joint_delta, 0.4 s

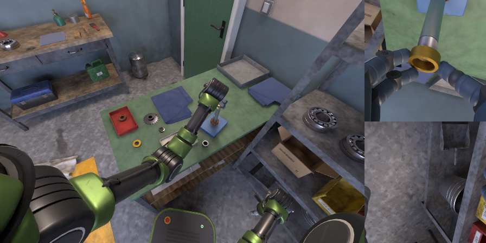R joints 41 -21 105 0 -100 0, 288 -399 722, 32 -27 -91, 68 -60 42, 126, tips 0 -75 146, 12 74 147, -12 74 147. L joints -30 34 86 -27 -84 -93, 692 -106 1044, 35 -46 -82, 65 74 -14, 23, tips 0 21 144, 12 -24 146, -12 -15 144. Torso joints 646. Base. Camera 106 10 1642, 58 9 -81, 15 -99 0

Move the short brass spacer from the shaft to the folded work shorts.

R499501499500500501500i500500500m500500500 L579536457546533441485t500486495i500517495m500505497 B500500500
